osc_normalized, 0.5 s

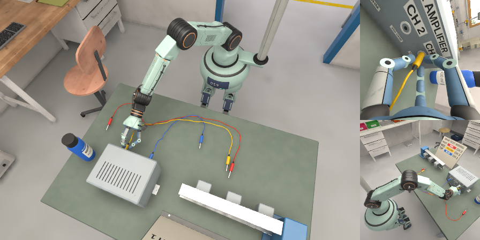R 715 -282 79, 91 0 -42, 22 -86 47, 21, tips 0 -21 146, 15 8 145, -15 10 146. Base. Camera 955 168 1005, -43 -24 -87, -38 92 -7

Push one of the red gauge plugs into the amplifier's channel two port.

[-0.168, -0.085, 0.189, -0.003, 0.024, 0.020, 0.53, 0.000, -0.032, 0.003, 0.028, 0.019, 0.006, -0.027, 0.013, 0.002, 0.000, 0.000, 0.000]
